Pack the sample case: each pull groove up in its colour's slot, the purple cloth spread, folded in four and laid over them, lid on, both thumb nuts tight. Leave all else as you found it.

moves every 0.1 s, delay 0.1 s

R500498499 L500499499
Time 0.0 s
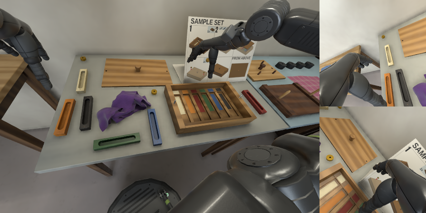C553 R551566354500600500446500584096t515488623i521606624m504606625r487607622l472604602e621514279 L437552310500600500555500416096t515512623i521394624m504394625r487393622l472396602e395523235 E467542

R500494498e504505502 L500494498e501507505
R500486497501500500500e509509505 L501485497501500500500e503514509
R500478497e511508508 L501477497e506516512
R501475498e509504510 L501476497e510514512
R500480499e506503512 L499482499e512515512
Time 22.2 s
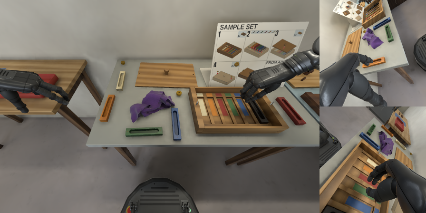C554 R585588325502600501400502500013t515533624i524561625m507560626r490541565l478540559e633550257 L407577308500600500406500465096t515512623i523394624m506394625r490460566l479462560e365551231 E500543

R443499488500499501500e495497511
R444499488
R445500488499500501500l501500500
R444499489
R445499489500500501500
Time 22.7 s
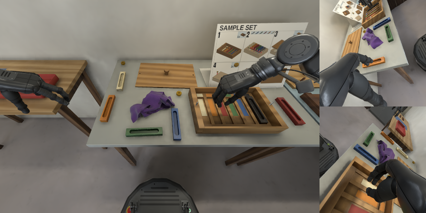C554 R560588320501600501400501500013t515533624i524561625m507560626r490540566l478539559e630550263 L407577308500600500406500465096t515512623i523394624m506394625r490460566l479462560e365551232 E500543

R445499488e483496526
R445499488500499501500e481495528
R445500488e476495531
R450507489e476500529
R456515490e477503525
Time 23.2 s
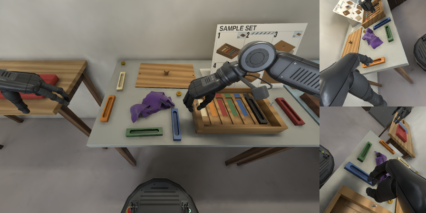C554 R530589314501600500400501499013t515533624i524561625m507560626r490540566l479539559e619548280 L407578308500600500406500465096t515512623i523394624m506394625r490460566l479462560e365551232 E500543

R471527493e485510516
R486531496e493513507
R496522498
R500509498
hold
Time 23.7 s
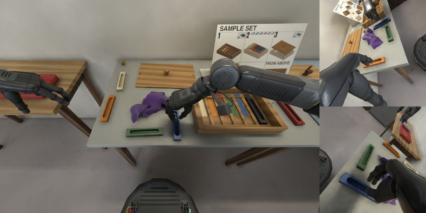C554 R519600312501600500400501499013t515533624i524561625m507560626r490540566l479539559e614552284 L407578308500600500406500465096t515512623i523394624m506394625r490460566l479462560e365551231 E500543

hold
hold
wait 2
R502500500
hold
hold
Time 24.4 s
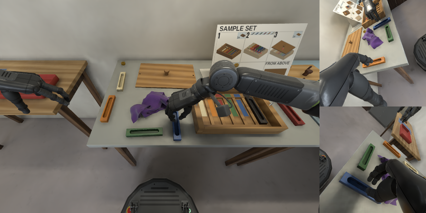C554 R519601312500600500400500499013t515533624i524561625m507560626r490540566l479539559e614553284 L407578308500600500406500465096t515512623i523394624m506394625r490460566l479462560e365551231 E500543

hold
R501501499t500498500i500502500m500503500
R501503499t500492500i500508500m500508500
R501505499t500487500i500513500m500513500
R501505499t500488500i500511500m500511500
R501505500500500501500
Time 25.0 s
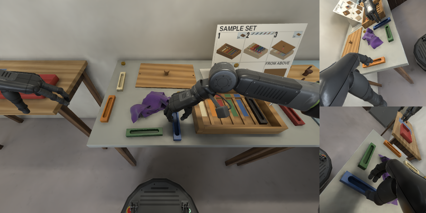C554 R519602312500600500400500499033t515523625i524571625m507571626r490540566l479539559e614554284 L407578308500600500406500465096t515512623i523394624m506394625r490460566l479462560e365551231 E500543

R501505500
R501507500
R501510499
R501515499
R501518499
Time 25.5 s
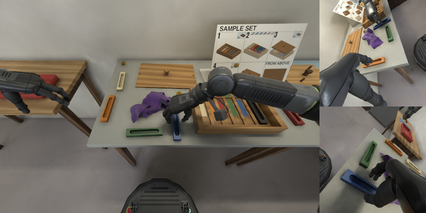C554 R519606312500600500400500499041t515518625i524575625m507575626r490540566l479539559e614556284 L407578308500600500406500465096t515512623i523394624m506394625r490460566l479462560e365551231 E500543

R501513499
R501505499
hold
hold
hold
Rt500506500i500495500m500494500
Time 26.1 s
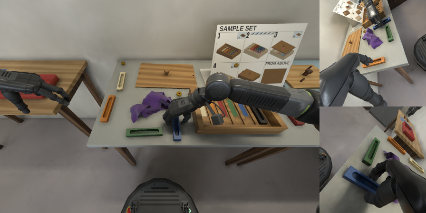C554 R519611312500600500400500499041t515518625i524575625m507575626r490540566l479539559e614558284 L407578308500600500406500465096t515512623i523394624m506394625r490460566l479462560e365551232 E500543

hold
Rt500506500i500495500m500494500
Rt500505500i500495500m500494500
Rt500505500i500495500m500497500
Rt500501499i500499500
